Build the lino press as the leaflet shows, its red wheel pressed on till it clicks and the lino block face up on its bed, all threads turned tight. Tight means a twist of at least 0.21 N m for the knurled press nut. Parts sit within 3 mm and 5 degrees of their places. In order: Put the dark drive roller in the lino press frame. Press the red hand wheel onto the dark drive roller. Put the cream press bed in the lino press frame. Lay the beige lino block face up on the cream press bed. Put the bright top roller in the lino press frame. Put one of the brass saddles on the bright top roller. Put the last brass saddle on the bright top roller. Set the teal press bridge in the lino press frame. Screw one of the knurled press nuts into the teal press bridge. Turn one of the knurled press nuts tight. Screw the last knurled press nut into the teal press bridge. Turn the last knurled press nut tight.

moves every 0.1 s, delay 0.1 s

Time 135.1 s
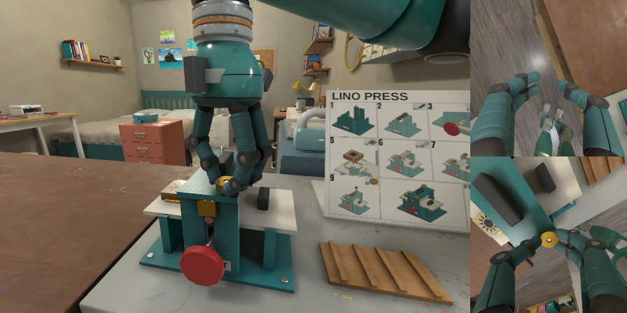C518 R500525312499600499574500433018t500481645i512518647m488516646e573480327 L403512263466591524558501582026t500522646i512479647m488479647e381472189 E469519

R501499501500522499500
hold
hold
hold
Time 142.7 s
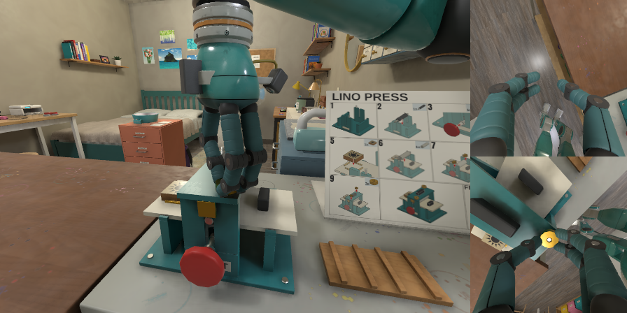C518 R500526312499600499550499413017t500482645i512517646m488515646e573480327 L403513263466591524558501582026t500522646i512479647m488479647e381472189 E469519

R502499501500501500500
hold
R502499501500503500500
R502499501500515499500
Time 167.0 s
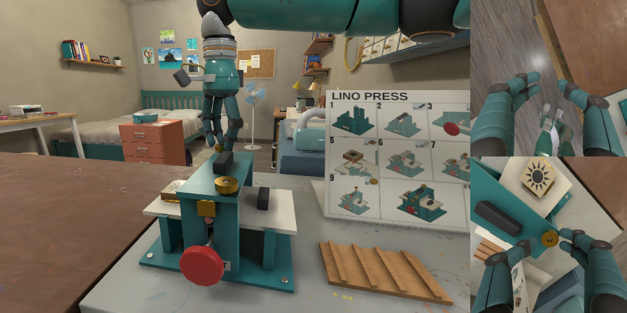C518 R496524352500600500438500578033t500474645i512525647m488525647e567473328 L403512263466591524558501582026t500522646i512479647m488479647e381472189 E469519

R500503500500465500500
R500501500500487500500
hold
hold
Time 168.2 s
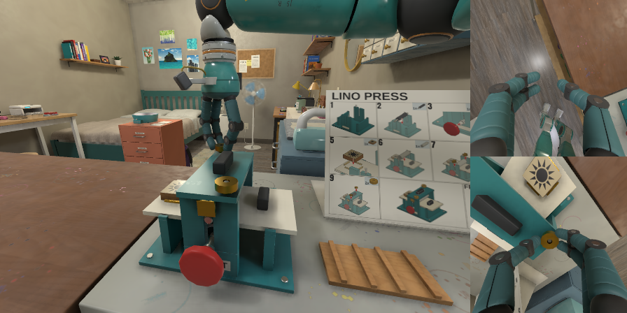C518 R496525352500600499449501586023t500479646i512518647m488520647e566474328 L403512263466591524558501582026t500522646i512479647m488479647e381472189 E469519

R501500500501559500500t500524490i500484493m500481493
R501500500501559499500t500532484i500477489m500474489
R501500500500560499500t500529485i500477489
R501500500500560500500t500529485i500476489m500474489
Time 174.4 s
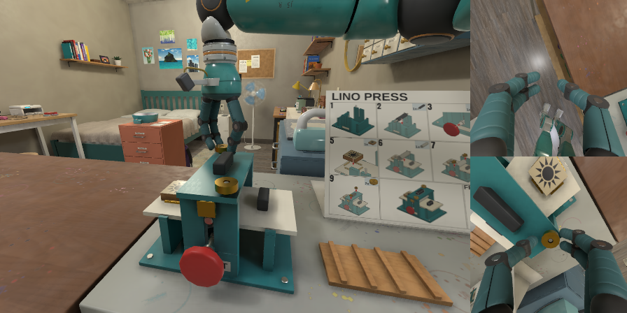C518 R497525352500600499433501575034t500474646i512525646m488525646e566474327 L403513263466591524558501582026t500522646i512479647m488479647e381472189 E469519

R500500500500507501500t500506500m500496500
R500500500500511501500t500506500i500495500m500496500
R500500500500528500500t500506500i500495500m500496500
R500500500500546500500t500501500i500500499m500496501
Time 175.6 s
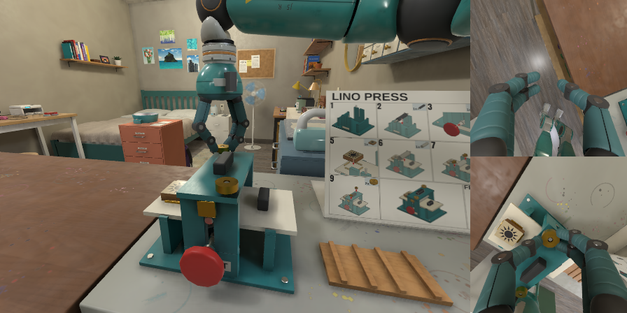C518 R496525352499600499588501547019t500483645i512519646m488518646e566475327 L403512263466591524558501582026t500522646i512479647m488479647e381472189 E469519

R501499501500557500500t500530483i500475490m500479491
R502499501500557500500
R502499501500557500500
R502499500500555500500t500531483
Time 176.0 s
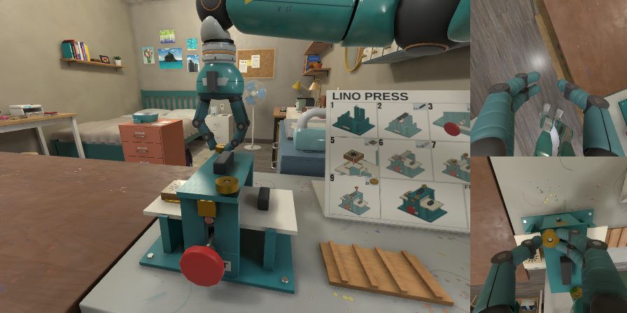C518 R496525353499600500594501465018t500482645i512519646m488517646e566477327 L403512263466591524558501582026t500522646i512479647m488479647e381472189 E469519

R503499500500545500500
R503499499500532500500
R502499499500518500500
hold
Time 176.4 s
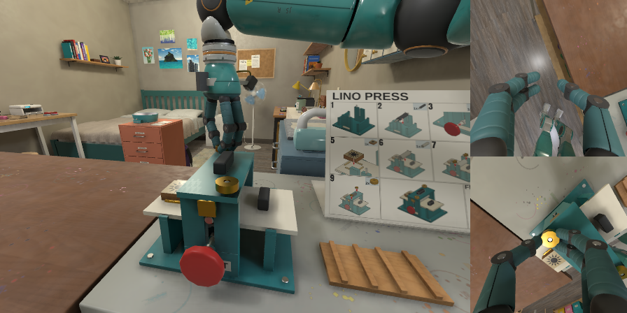C518 R496525353499600500557501418018t500482645i512519646m488517646e566478327 L403512263466591524558501582026t500522646i512479647m488479647e381472189 E469519

hold
R502499499500514500500
R502499499500528500500
R502499498499534500500
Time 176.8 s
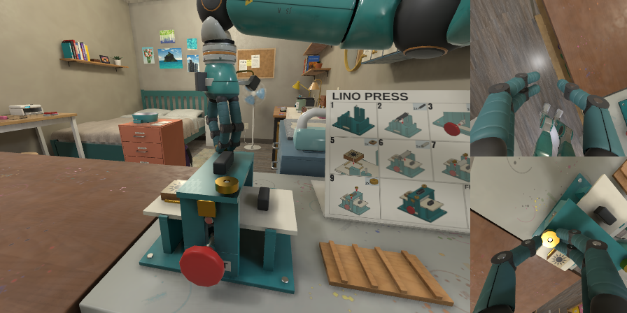C518 R496525353499600500544501410018t500482645i512519646m488517646e566478327 L403512263466591524558501582026t500522646i512479647m488479647e381472189 E469519

R502499498499533500500
R502499498500521500500
hold
hold
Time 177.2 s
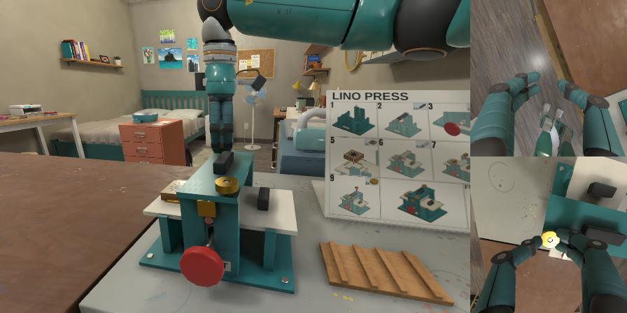C518 R496525353499600500507500400018t500482645i512519646m488517646e566479327 L403512263466591524558501582026t500522646i512479647m488479647e381472189 E469519

hold
R501499498500514500500
R501499498500528500500
R501499498499534500500
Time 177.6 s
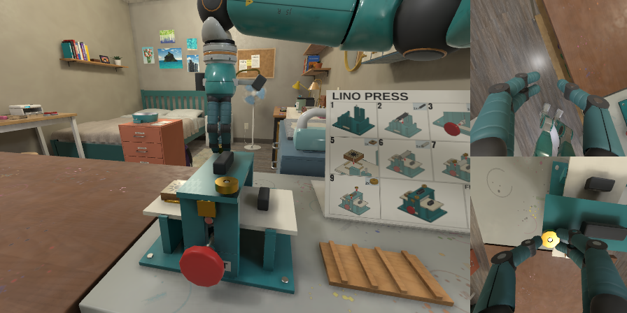C518 R496525353499600500486500401018t500482645i512519646m488517646e566479327 L403512263466591524558501582026t500522646i512479647m488479647e381472189 E469519

R501499498499532500500
R500499498500520500500
R500499497500507500500
hold
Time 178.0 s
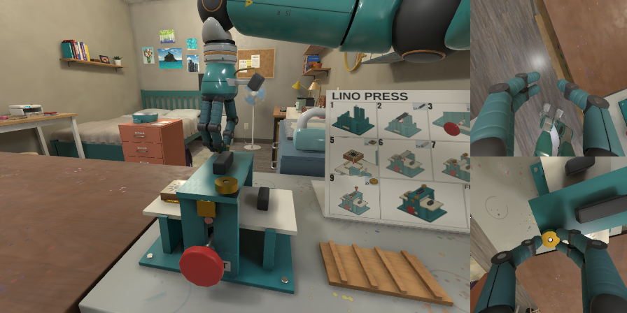C518 R496525353499600500457500410019t500482645i512519646m488518646e566479327 L403512263466591524558501582026t500522646i512479647m488479647e381472189 E469519

R500499498500500500500
hold
R500499497500502500500
R500499498500513500500
R500499498500526500500
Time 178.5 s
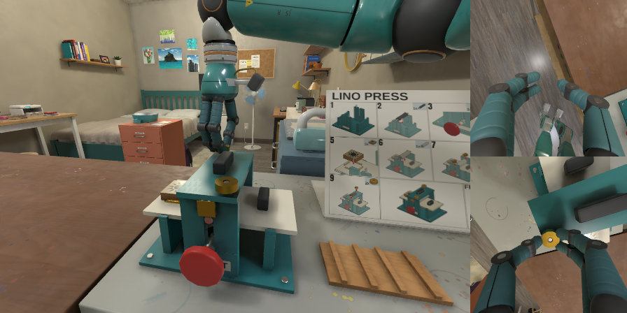C518 R496525353499600500455500411019t500482645i512519646m488518646e566479327 L403512263466591524558501582026t500522646i512479647m488479647e381472189 E469519

R499499498500532500500
R499499498500531500500
R498499499500520501500i500478491m500476490
hold
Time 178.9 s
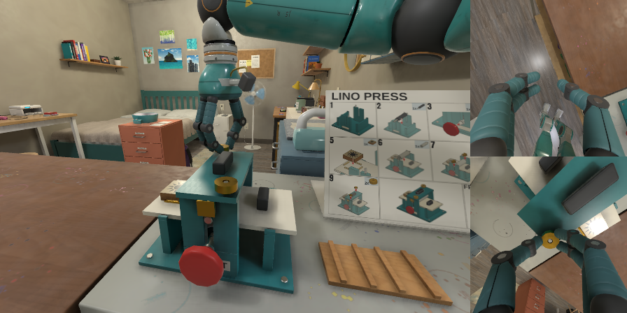C518 R497525353500600500423500437018t500483645i512516646m488520646e566480327 L403512263466591524558501582026t500522646i512479647m488479647e381472189 E469519

hold
R498499500500510500500
R498499500500520500500
R497499500500523501500
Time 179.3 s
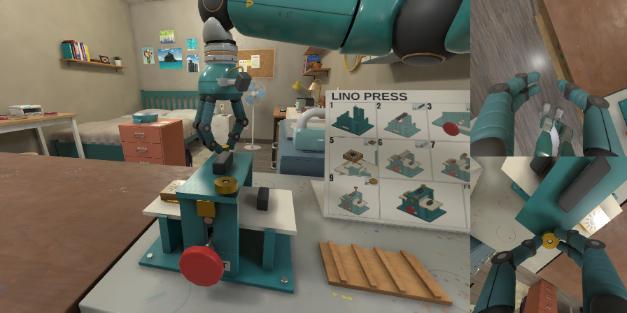C518 R497525353500600500414500450018t500483645i512516646m488520646e566480327 L403512263466591524558501582026t500522646i512479647m488479647e381472189 E469519

R497499501501522501500
R497499501501514500500
R497499501500506500500
Rt500530484i500481492m500475489
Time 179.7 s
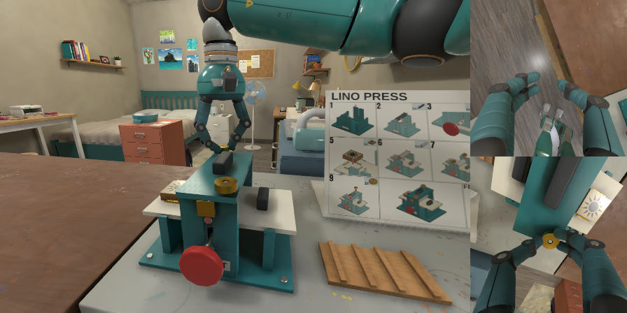C518 R497525353500600500404500472017t500483645i512515646m488519646e565481327 L403512263466591524558501582026t500522646i512479647m488479647e381472189 E469519

hold
Rt500523489i500486494m500481492
Rt500508497i500495498m500493498
R497498502t500499500i500501500m500501500
R498497502t500498500i500502500m500502500
R498497501t500498500i500503500m500503500
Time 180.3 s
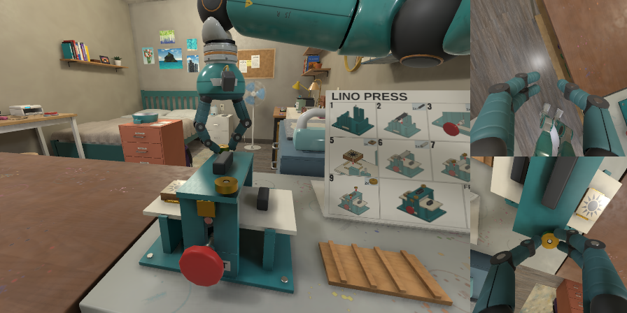C518 R497525353500600499404500473022t500480646i512517646m488521646e565481327 L403512263466591524558501582026t500522646i512479647m488479647e381472189 E469519

R499496501501500501500t500497500i500504500m500504500
R501494500t500488499i500514500m500512500
R508489497502500502500t500485499i500518500
R517484494504500503500t500489500i500513500m500508500
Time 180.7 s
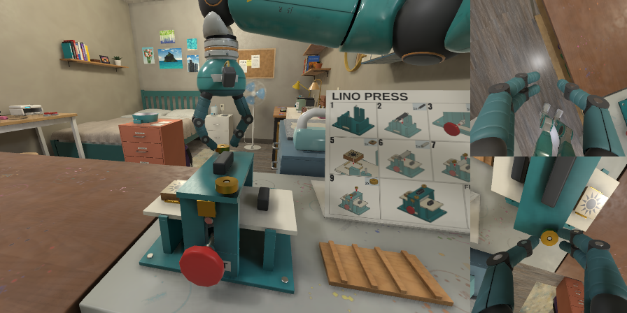C518 R497523353499600501404499473035t500473645i512525646m488527647e566480327 L403512263466591524558501582026t500522646i512479647m488479647e381472189 E469519

R527479490507500504500t500495500i500505500
R535476487509500506500
R542475485511500507500
R545476484511500507500e562487480
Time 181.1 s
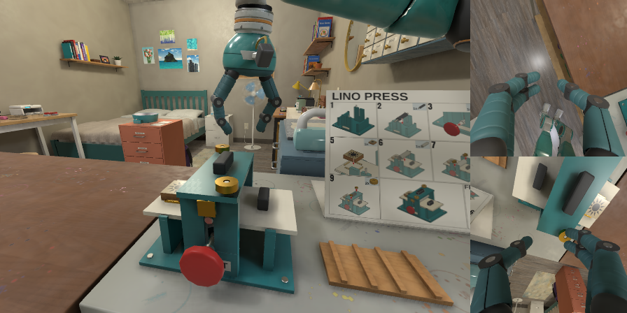C518 R510514349491599513404495473050t500465645i512534646m488532646e582477325 L403512263466591524558501582026t500522646i512479647m488479647e381472189 E469519

R540480486510499506500
R532484489508499505500
R521489492505500504500
R513494495503500502500
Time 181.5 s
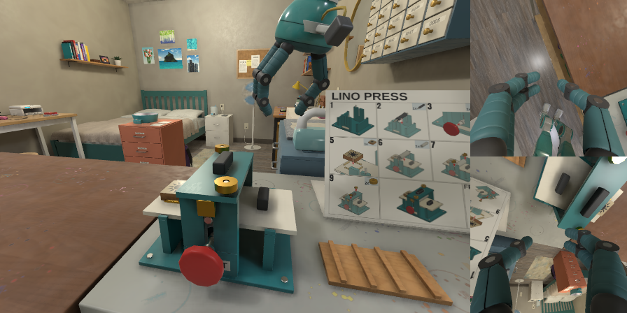C518 R525505344482595527405490472050t500465645i512533646m488532646e605470316 L403512263466591524558501582026t500522646i512479647m488479647e381472189 E469519

hold
hold
R500500501
hold
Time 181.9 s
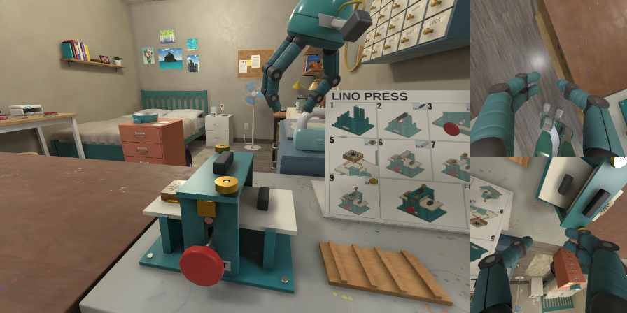C518 R528504343481594529405490471050t500465645i512533646m488532646e610467313 L403512263466591524558501582026t500522646i512479647m488479647e381472189 E469519

hold
hold
hold
hold
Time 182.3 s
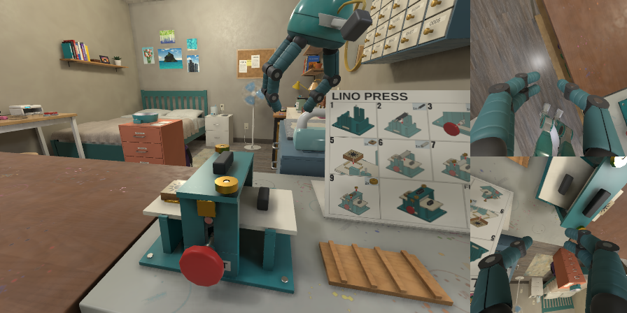C518 R528504343481594529405490471050t500465645i512533646m488532646e610467313 L403512263466591524558501582026t500522646i512479647m488479647e381472189 E469519

hold
hold
hold
